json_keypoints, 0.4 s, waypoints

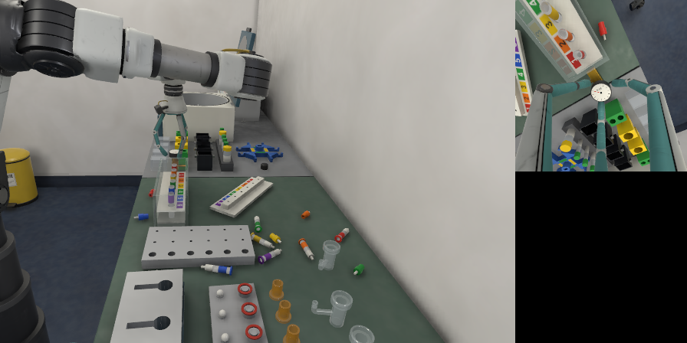R 459 -376 109, 1 0 -100, 87 50 1, 48, tips 0 -30 199, 26 16 200, -26 15 199. Base. Camera -654 -456 541, 90 -17 -40, -16 -98 8
{"arm": {"points": [457.6, -375.6, 229.0, 429.3, -392.4, 108.7, 488.1, -358.7, 109.3], "thumb": [0.0, -30.1, 199.4], "index": [26.2, 15.5, 199.8], "middle": [-26.2, 15.2, 199.3]}, "base": [0.0, 0.0, 0.000]}

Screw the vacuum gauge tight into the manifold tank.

{"arm": {"points": [458.6, -379.4, 228.8, 460.4, -411.3, 108.4, 459.3, -344.2, 109.3], "thumb": [0.0, -29.4, 199.2], "index": [26.0, 15.5, 199.9], "middle": [-26.1, 15.2, 199.3]}, "base": [0.0, 0.1, 0.000]}
